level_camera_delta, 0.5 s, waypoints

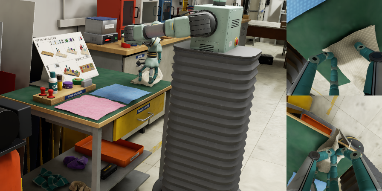R 100 496 2174, 0 100 -1, 88 0 -47, 0, tips 0 -6 145, 8 8 146, -6 2 140. L 75 553 1999, -1 100 0, -88 -1 47, 42, tips 0 67 147, 9 -5 146, -8 -5 146. Base. Camera 1382, 2 31 95, 100 -6 0

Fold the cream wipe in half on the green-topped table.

R500502501500500500499t500513493i482486488m507498496 L499508501500500500499t500500500i501500500m500500500 B500500500
